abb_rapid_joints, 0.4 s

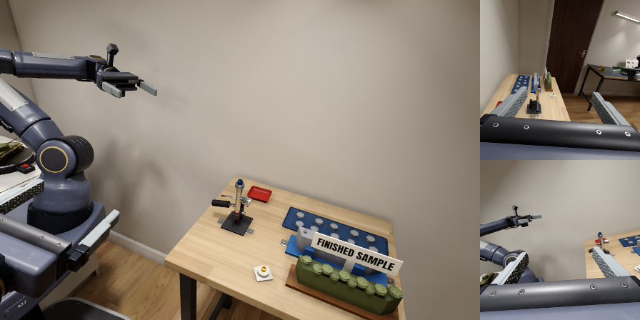R joints 1 16 -5 105 64 89 74, 387 -69 346, -13 99 -7, 96 11 -25, 110. L joints 19 -53 -44 120 39 77 92, 179 371 380, 93 -34 -13, -32 -94 11, 110. Torso joints 487. Base. Camera 687 -295 606, -22 85 -48, 95 29 9
T_ROB_R: MoveAbsJ [0.7,15.9,-4.8,105.3,63.9,89.1,73.7], vmax, fine, tool0;
T_ROB_R: g_MoveTo 110.0;
T_ROB_L: MoveAbsJ [19.3,-52.6,-44.1,120.2,38.6,76.7,92.0], vmax, fine, tool0;
T_ROB_L: g_MoveTo 110.0;
Set_torso [486.5];
Set_base [0.0,0.0,0.0];

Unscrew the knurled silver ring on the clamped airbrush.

T_ROB_R: MoveAbsJ [0.7,15.9,-4.8,105.3,63.9,89.2,73.7], vmax, fine, tool0;
T_ROB_L: MoveAbsJ [19.3,-52.6,-44.1,120.3,38.6,76.7,92.0], vmax, fine, tool0;
Set_base [37.7,77.9,5.9];
